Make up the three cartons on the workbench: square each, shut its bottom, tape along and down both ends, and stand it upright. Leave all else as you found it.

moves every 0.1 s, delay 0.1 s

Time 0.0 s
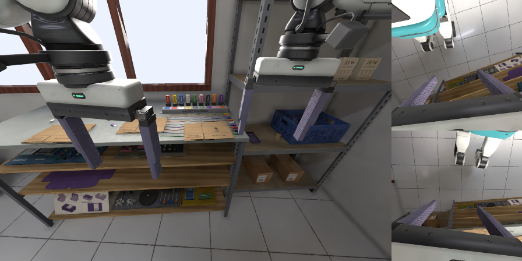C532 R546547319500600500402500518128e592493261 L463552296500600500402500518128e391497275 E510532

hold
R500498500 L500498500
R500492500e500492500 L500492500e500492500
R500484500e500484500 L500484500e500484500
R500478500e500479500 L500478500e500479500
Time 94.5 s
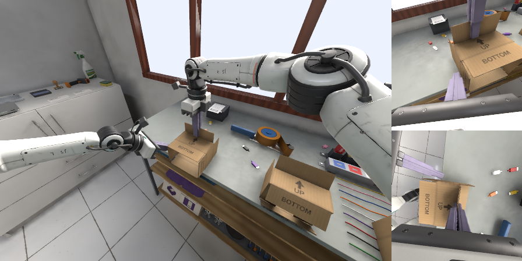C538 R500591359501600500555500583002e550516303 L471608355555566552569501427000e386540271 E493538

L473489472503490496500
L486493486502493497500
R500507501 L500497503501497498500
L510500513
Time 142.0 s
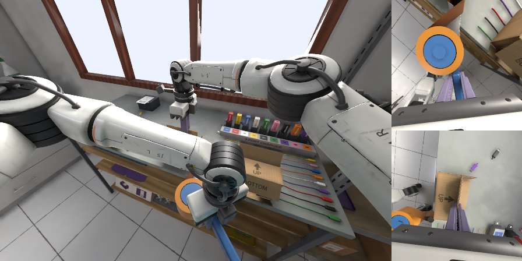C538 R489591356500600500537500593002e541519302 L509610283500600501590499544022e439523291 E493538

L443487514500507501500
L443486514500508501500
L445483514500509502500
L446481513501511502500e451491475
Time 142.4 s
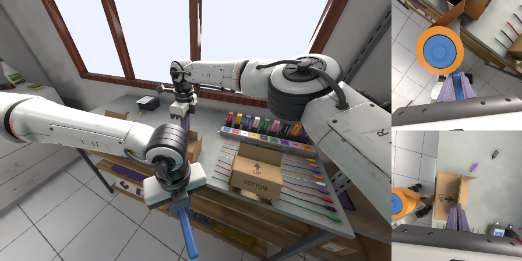C538 R489591356500600500537500593002e542519302 L485604288501600501594499534022e415521286 E493538

L446479513501512501500e453491470
L446478513501513501500
L447477514501513502500
L448477515501513502500
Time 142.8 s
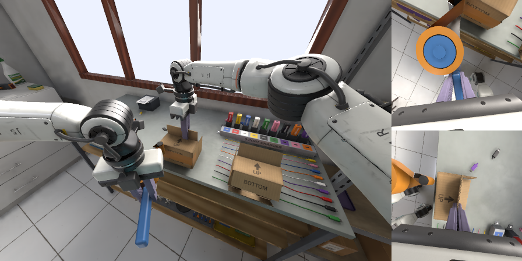C538 R489592356500600500537500593002e542519302 L465597293501600501598499518022e392518273 E493538

L449478518500513501500
L451479520500513501500
L458480524501512502500
L465482528502511502500
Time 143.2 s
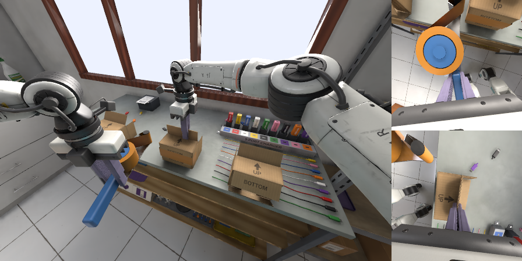C538 R489591356500600500537500593002e542519302 L440586302501600500600499496022e379520259 E493538

L472485532501511501500
L478487535501511501500e507494507
L482488538502511501500
L483487540502510501500
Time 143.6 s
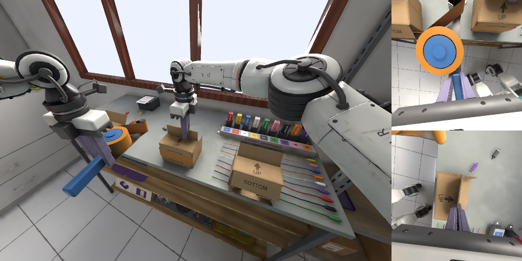C538 R489591356500600500537500593002e542519302 L429580315500600500598499480022e379519259 E493538

L483488540502510501500
L485489538502510501500
L491493524
L498497509502502500500
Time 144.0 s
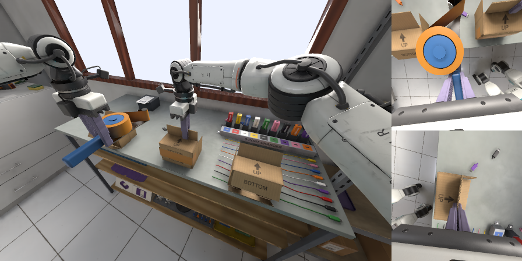C538 R489591356500600500537500593002e542519302 L422576331500600500594500466022e384518265 E493538

hold
hold
hold
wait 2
L501498502
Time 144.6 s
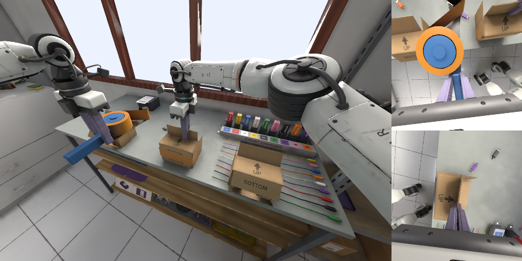C538 R489591356500600500537500593002e542519302 L422576332500600501594500465022e385518266 E493538

hold
hold
hold
R501495500
R502486502
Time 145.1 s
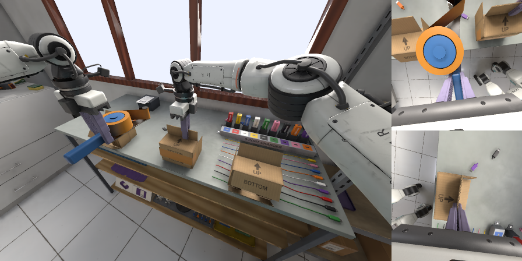C538 R489591356500600500537500593002e542519302 L422575332500600501594500465022e386518267 E493538

R504480504501500499500
R503482503504500498500
R503491503509500496500
R504500503514500495500
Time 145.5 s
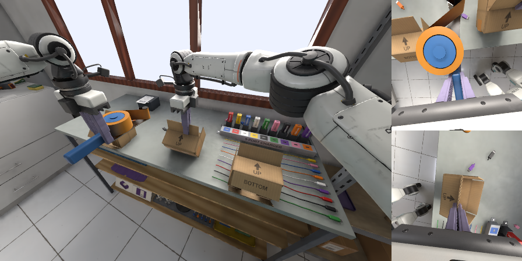C538 R490585357501600502537498593002e542515301 L422575332500600501594500465022e386518266 E493538

R504505503516500494500
R504507503517500494500e503479492
R505508504517500493500 L500499500
R507509505518500493500
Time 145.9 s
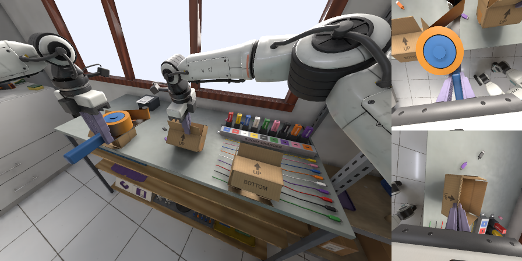C538 R491586358510596525535473590002e545507298 L422575332500600501594500465022e385518266 E493538

R507511505518500493500e495494496
R506512505517500493500e496504501
R505513505517500493500e495511504
R505514505517500494500e493515506
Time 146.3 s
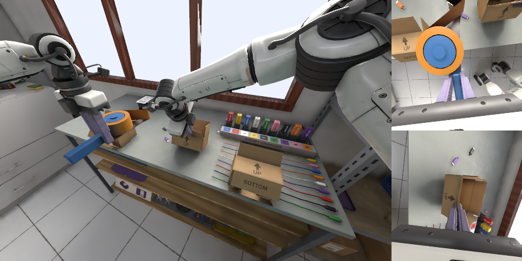C538 R494590360518586547531450580002e543504297 L422575332500600501594500465022e386518266 E493538

R504512503515500495500e493516506
R502511502512500495500e493517505
R501511501510500496500e493519505
R501510501509500496500e494519505
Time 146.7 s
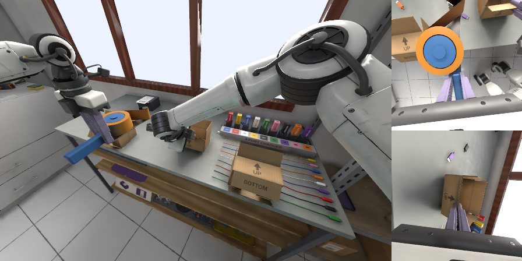C538 R496597362526570567525428565002e540511299 L422576332500600501594500465022e385518266 E493538

R501505500506500498500
hold
hold
hold
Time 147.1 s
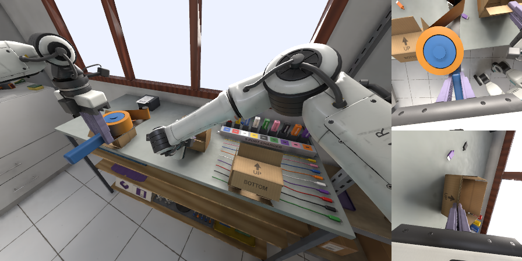C538 R496599362528563573523422558002e539516300 L422575332500600501594500465022e385518266 E493538

R500500500500500500523
hold
hold
hold
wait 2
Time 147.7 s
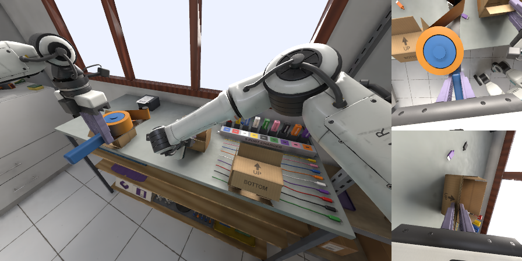C538 R496599362528563573523422558024e539516300 L422576332500600501594500465022e385518266 E493538

hold
hold
R498494492
R492482479
R489471472
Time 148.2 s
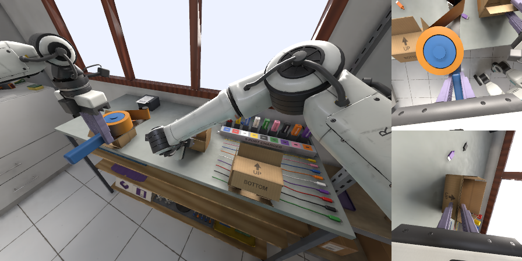C538 R495598360528563573523422558025e538515300 L422576332500600501594500465022e385518266 E493538

R489464473
R492459480
R495452487
R498454493497501500521 L503498493501504500500
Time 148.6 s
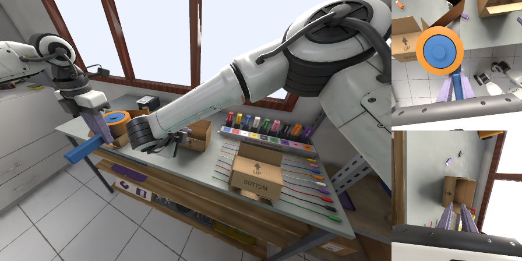C538 R491581349528563573523422558025e538505296 L422576332500600501594500465022e386518266 E493538

R499465498492501502500 L509498481502512500500
R499481502486500505500 L514498473502518499500
R500496505480500508500 L515498470501520499500
R500505506477500510500 L514498470501520500500
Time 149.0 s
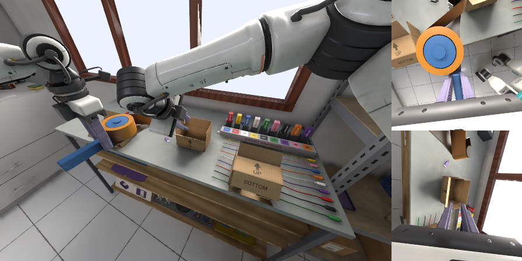C538 R490568349524575562527433570037e544498294 L426575324501600502585500448022e382519263 E493538

R500507507476500510500 L514498470501520500500
R500506506476500509500 L515498469500520499500e492500489
R499506505476500509500 L515498469500520499500e493498489
R499505505476500510500 L514498470501519499500e494499490
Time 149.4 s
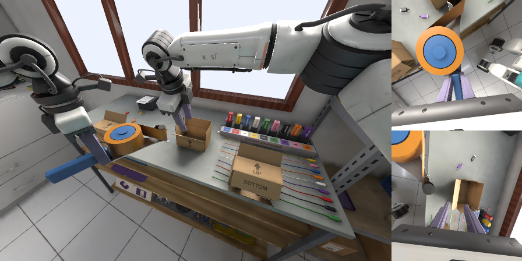C538 R490571352512595530535468588046e550506299 L432575310501600502565501424022e378519258 E493538

R499503505477499509500 L514499471501519499500e494501491
R500502504482499507500 L511499477501515499500e496500493
R500501502491500504500 L506499488500507499500
hold
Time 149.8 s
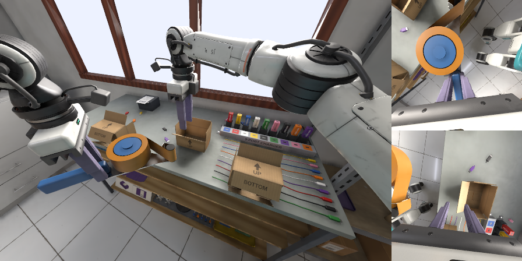C538 R490573353500600500536500593046e544515301 L437575299502600503544501410022e376519254 E493538

L500498500500500499500
hold
hold
R500500500
hold
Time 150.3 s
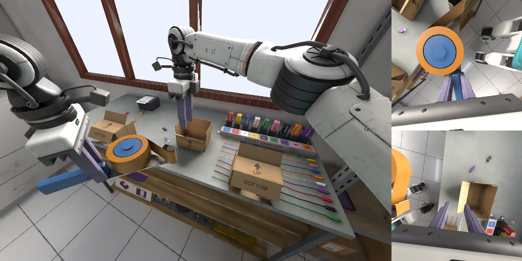C538 R490572353500600500536501593046e543515301 L437575299503600502544500410022e376519254 E493538

B500500504
B500500512
L500499500501500498500 B500500522
R499500500 B500500531
B500500539
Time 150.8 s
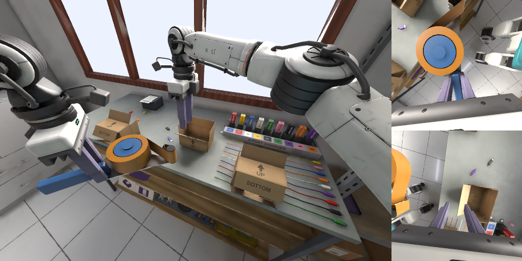C538 R490572353500600500536500593046e543515301 L437575299503600502544500410022e375519254 E493538

R499500499 L500498500 B500500547
B500500555
B500500562
R499499500 B500500567
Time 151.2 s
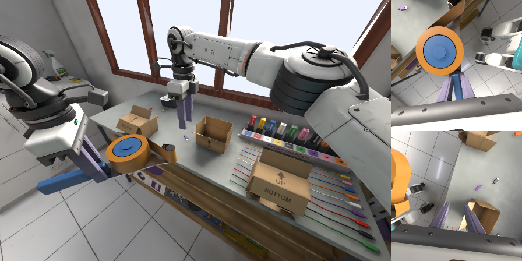C538 R490573353500600500536500593046e543516301 L437575299504600502544500410022e375519253 E493538

L500499499 B500500572
B500500576
L500499500500499500500 B500500579
L500498500 B500500580
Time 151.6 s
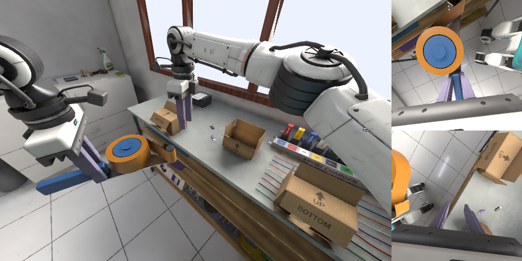C538 R489572353500600500536500593046e540516302 L437575299504600502544500410022e374519249 E493538

R500500500 B500500581
B500500580
B500500579
B500500576
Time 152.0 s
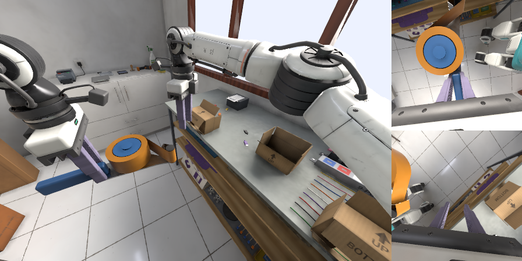C538 R489572353500600500536500593046e542516301 L437575299503600502545500411022e375519253 E493538

B500500572
B500500567
B500500562
B500500555
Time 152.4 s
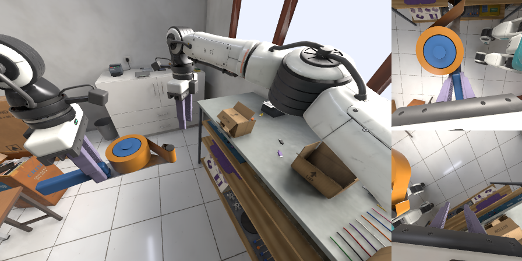C538 R489572353500600500536500593046e542516301 L437575299503600502545500411022e375519253 E493538

R501500500 B500500548
L501499501 B500500540
B500500532
B500500522
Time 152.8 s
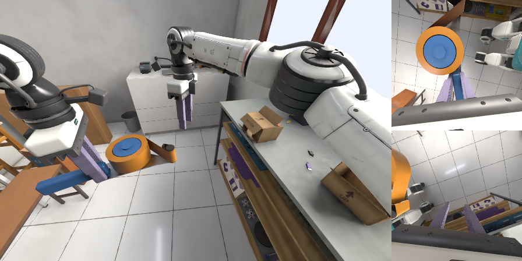C538 R490573353500600500536500593046e541516302 L437575299503600502545500411022e375519252 E493538

R501500500 L501498500501501499500 B500500513
R502500500
hold
L501499501
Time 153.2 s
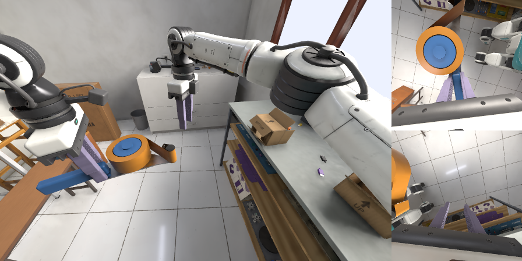C538 R490573353500600500536500593046e543516301 L437575299504600502544500410022e375519254 E493538

hold
hold
hold
B496500500
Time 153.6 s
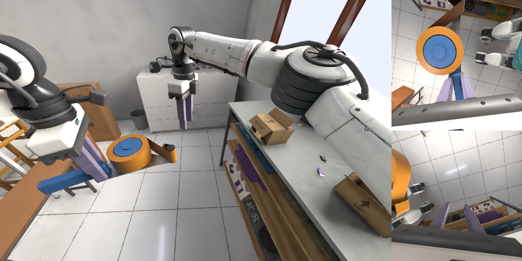C538 R490573353500600500536500593046e543516301 L438575299503600502544500410022e375519254 E493538

B487500500
B475500500
B463500500
B453500500
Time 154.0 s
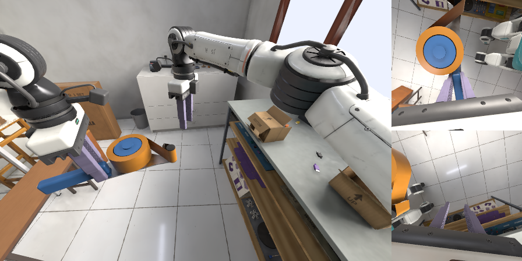C538 R490573353500600499536501593046e543515303 L437575299504600501544500410022e375519255 E493538

B446500500
B440500500
B436500500
B435500500
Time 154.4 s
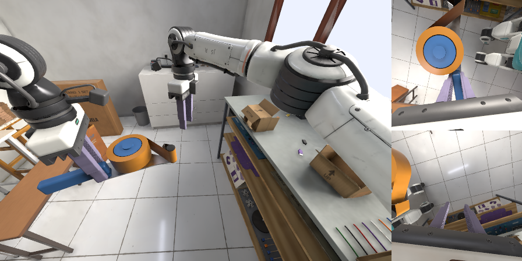C538 R490573353500600500536500593046e543516305 L438575299504600502544500410022e375519257 E493538

B436500500
B440500500
B445500500
B452500500
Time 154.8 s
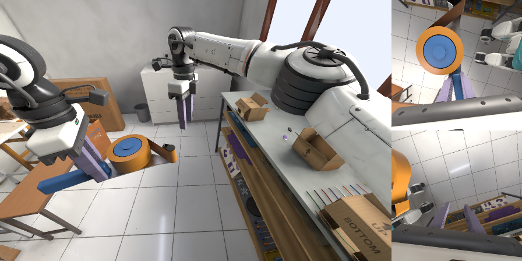C537 R490572353500600500536500593046e543516305 L437575299503600502544500410022e375519257 E493538

B461500500
B472500500
B484500500
B494500499
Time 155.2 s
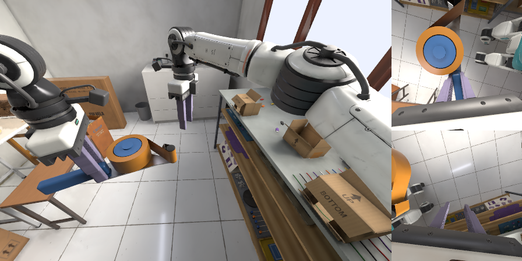C537 R490572354500600500536500593046e543516303 L437575299503600502544500410022e375519255 E493538

B500500494
B501500485
B500500475
B500500466
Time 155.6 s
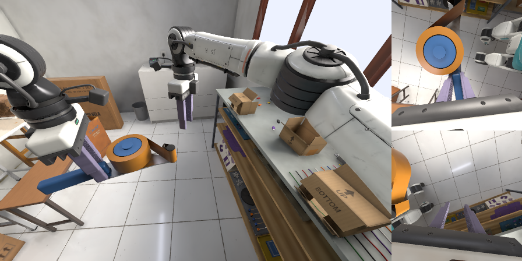C538 R490573353500600500536500593046e543515302 L438575299504600502544500410022e375519252 E493538

R502500500 B500500458
L501499501 B500500451
B499500444
B499500437
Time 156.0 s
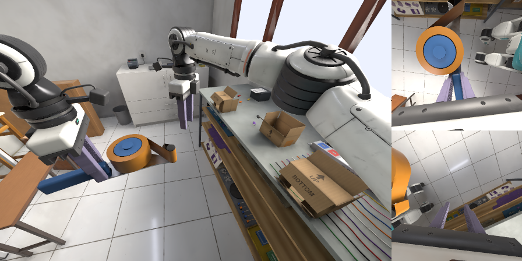C538 R490573354500600500536500593046e542516302 L438575299504600502544500410022e375519251 E493538

L501498500 B500500431
B500500427
R501500500 B500500423
B500500421
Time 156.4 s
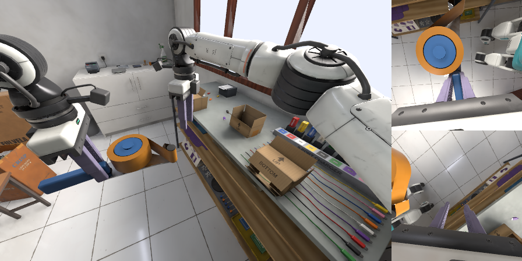C538 R490573353500600500536500593046e544516301 L438575299504600502544500410022e376519254 E493538

B500500419
B500500419
B500500420
B500500422
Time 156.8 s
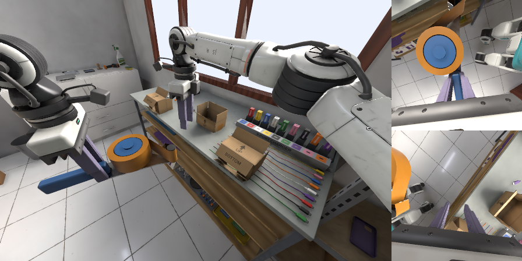C538 R491573353500600500536500593046e541515303 L438575299503600501544500410022e374519250 E493538

B500500424
B500500428
B500500433
B500500439
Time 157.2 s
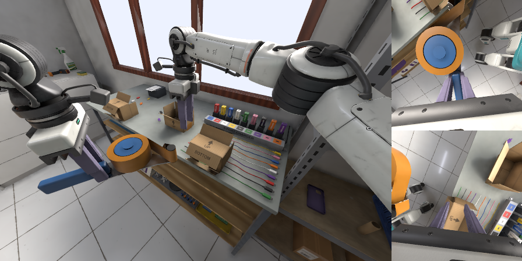C538 R491573353499600500536500593046e542515303 L438575299503600502544500410022e374519251 E493538

B500500446
B500500453
R499499499 B500500461
B500500469
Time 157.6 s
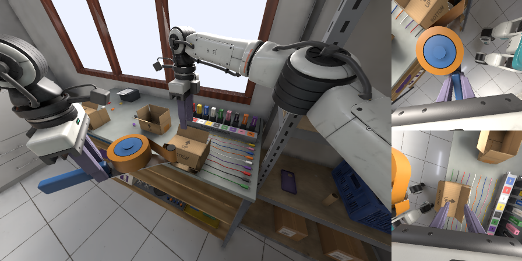C538 R490573353499600500536500593046e543515302 L438575299503600502544500410022e375519252 E493538

L499499499 B500500478
R499500500 B500500488
hold
hold
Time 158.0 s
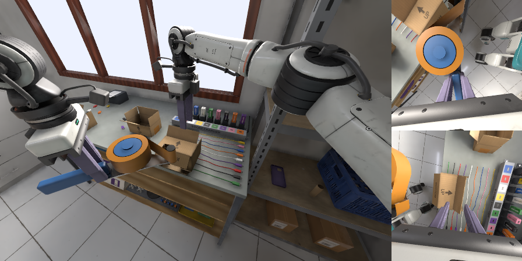C538 R490572353499600500536500593046e544515301 L437575299503600502544500410022e375519254 E493538

hold
R500500500
hold
hold
R499513503
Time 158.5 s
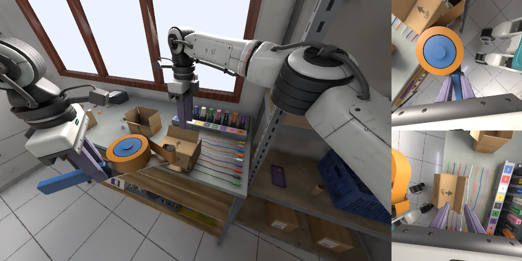C538 R490573353500600500536500593046e543516301 L438575299504600502544500410022e375519254 E493538

R498526505 L502502499
R498531504 L510519497501501499500
R499529502501500500492 L519536494501503499500
R500528501 L523544492500504500500
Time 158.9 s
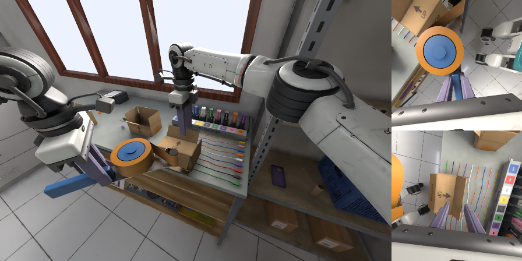C538 R489583355500600500536500593046e543520303 L440581298504600502543500410022e376521254 E493538

R500525500500500500500 L523543494500503500500
R500516500 L520540497501502499500
R500505500500500500492 L516536501501502498500e509513513
L514533503501502498500e509511512
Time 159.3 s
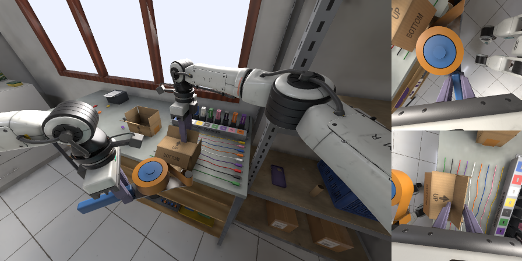C538 R489592355500600500536500593031e544525304 L449600296503600501539500408022e379527262 E493538

R500499500500500500492 L513529506
L512519512501502499500
R500501500500500500492 L511508518501502499500
L507501513
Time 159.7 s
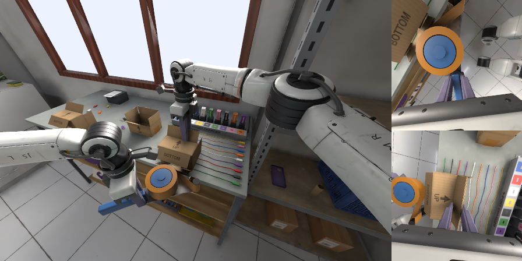C538 R489591355500600500536500593018e544525304 L455611300503600501537500407022e384532268 E493538

R501501500500500500493 L502498505
hold
R500501500500500500496
hold
